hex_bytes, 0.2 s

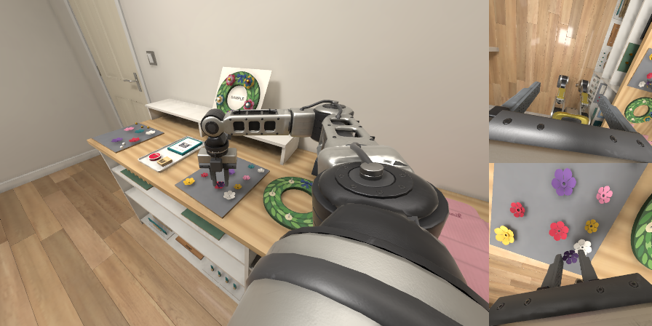R -80 376 424, 0 100 0, 100 0 -2, 29. L -349 51 20, 0 100 0, 56 0 83, 110. Base. Head -56 35. Camera 446, 0 57 82, 100 0 0

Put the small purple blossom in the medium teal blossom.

830A567DA80B7FC904C1E800800800800800800000800800800800800
